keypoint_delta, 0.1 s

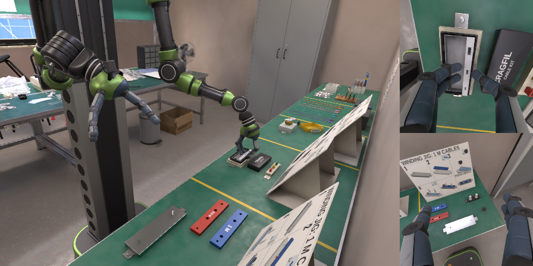R -160 227 503, 47 65 -60, -80 1 -61, 126, tips 0 -75 146, 12 74 147, -12 74 147. L 244 555 979, -4 100 3, 79 4 -61, 17, tips 0 18 145, 12 -16 146, -12 -17 146. Base. Camera 596, 2 43 90, 100 -5 0

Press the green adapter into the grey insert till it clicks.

R500500500t500500500i500500500m500500500 L500500500504500497496500503t500500500i500498500m500499500 B500500500
